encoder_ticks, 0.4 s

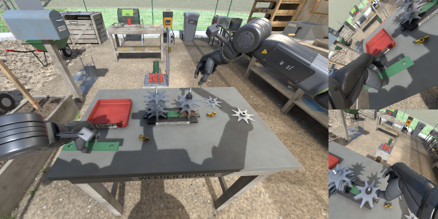R joints 106 43 -77 84 -97 69 -133, 625 -171 198, -1 34 -94, 100 5 0, 27, tips 15 18 124, 15 76 125, 7 44 74, -10 41 66, -21 39 60. L joints 94 71 -80 139 60 -81 69, 412 239 63, 0 0 -100, -100 0 0, 25, tips 15 -26 124, 25 -66 126, 6 -67 125, -10 -43 56, -22 -42 51. Torso joints 202. Base. Head -3 34. Camera 151 -4 453, 75 -4 -66, -5 -100 1
3255,2539,1175,3005,948,2839,529,27,15,18,124,15,76,125,7,44,74,-10,41,66,-21,39,60,3122,2853,1134,3629,2725,1122,2837,25,15,-26,124,25,-66,126,6,-67,125,-10,-43,56,-22,-42,51,202,0,0,2048,2017,2432

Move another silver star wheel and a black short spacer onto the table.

3209,2556,1141,3107,902,2776,603,27,15,18,124,15,76,125,7,44,75,-10,41,66,-21,40,60,3123,2852,1135,3629,2727,1121,2837,10,17,-46,118,22,-55,123,6,-59,122,-10,-43,56,-21,-42,51,202,0,0,2048,2016,2432
